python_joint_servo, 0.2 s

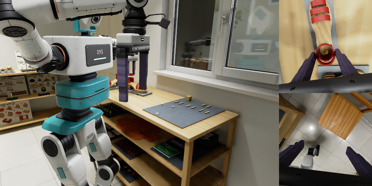R joints 128 49 -109 93 -65 99 -138, 459 -277 320, 0 0 -100, 0 -100 0, 128. L joints 75 135 -90 69 -75 84 -88, -47 756 163, 1 0 -100, -36 -93 0, 59. Torso joints 370. Base. Camera 687 -775 472, -37 89 -28, 92 39 1
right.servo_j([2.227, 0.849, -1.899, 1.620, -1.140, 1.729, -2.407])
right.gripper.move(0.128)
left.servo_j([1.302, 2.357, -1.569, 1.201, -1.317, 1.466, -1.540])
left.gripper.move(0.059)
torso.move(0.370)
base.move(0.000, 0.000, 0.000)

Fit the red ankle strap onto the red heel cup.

right.servo_j([2.227, 0.848, -1.899, 1.619, -1.140, 1.729, -2.406])
left.servo_j([1.317, 2.351, -1.599, 1.193, -1.325, 1.440, -1.544])
left.gripper.move(0.049)
